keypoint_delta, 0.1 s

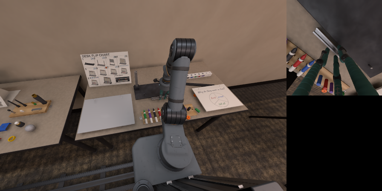R 170 706 521, 0 100 -1, -17 1 99, 33. Base. Camera 734, 0 79 61, 100 0 0

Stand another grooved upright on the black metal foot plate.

R500483500494500533506500467
